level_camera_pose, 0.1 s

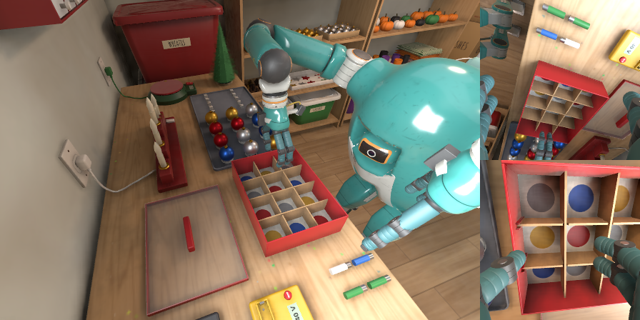R 85 423 469, 6 99 -12, 37 -14 -92, 70, tips 0 -44 146, 12 43 147, -12 43 147. L 237 313 194, -16 97 21, -80 -1 -60, 126, tips 0 75 145, 12 -74 147, -12 -74 147. Base. Camera 534, -2 69 72, 100 4 0
R521606367506599488537486408070t500500500i500500500m500500500 L559578298484597521420499440126t500500500i500500500m500500500 B500500500

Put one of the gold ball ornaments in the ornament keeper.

R523605373510599488551485415070 L559578299
